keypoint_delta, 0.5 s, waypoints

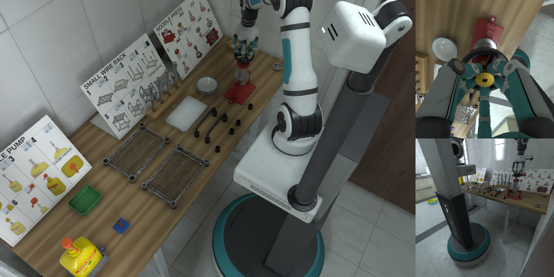R 173 1068 1233, 0 100 0, 38 0 -92, 24, tips 0 -20 146, 19 -6 146, 12 17 147, -12 16 147, -19 -6 147. Base. Camera 2093, 1 82 58, 100 -1 0

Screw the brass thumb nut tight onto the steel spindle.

R499500500489500502512500498t500496500i503499500m503503500r498503500l497499500 B500500500
